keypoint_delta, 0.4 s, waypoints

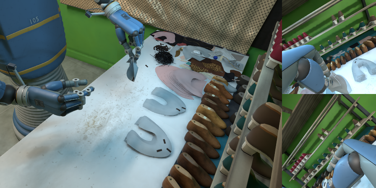R -166 641 635, 80 8 60, 61 -11 -79, 17, tips 27 43 198, 29 102 200, 11 70 119, -18 64 106. L 26 636 883, 23 95 -21, -83 30 46, 0, tips 26 -71 195, 29 -96 198, 11 -72 101, -19 -68 90. Camera 916, 8 72 69, 99 -11 0

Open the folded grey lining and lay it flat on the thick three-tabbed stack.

R533520533498505498494509506t500502500i500501500m500501501r500500501 L487500469494502499500499493t505476490i504525490m500501500r500500500
